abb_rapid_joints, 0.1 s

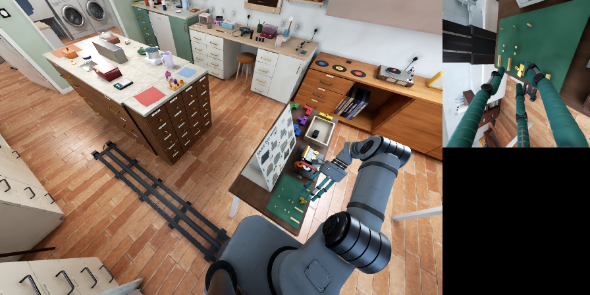R joints 21 -18 73 72 -23 98 5, 442 -30 54, -71 15 -68, 51 78 -36, 54. Torso joints 859. Base. Camera -1 210 822, 47 32 -82, 57 -82 0
MoveAbsJ [20.5,-18.1,73.1,72.0,-23.0,97.7,5.4], vmax, fine, tool0;
g_MoveTo 54.0;
Set_torso [859.4];
Set_base [0.0,0.0,0.0];

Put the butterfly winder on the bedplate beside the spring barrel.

MoveAbsJ [20.4,-18.1,73.8,71.8,-23.1,97.8,5.0], vmax, fine, tool0;
Set_base [-0.1,0.1,0.0];
